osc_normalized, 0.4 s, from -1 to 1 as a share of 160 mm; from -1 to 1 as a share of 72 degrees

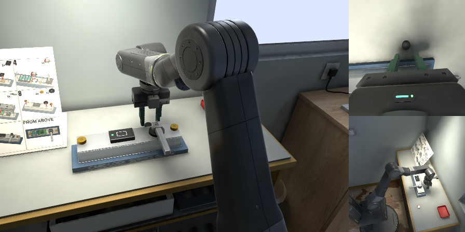R 644 72 56, 0 0 -100, 0 -100 0, 41. Base. Camera -51 255 587, 76 -29 -58, -31 -95 7

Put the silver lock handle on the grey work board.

[-0.381, -0.002, 0.361, 0.000, 0.000, 0.000, 0.26, 0.000, 0.000, 0.000]
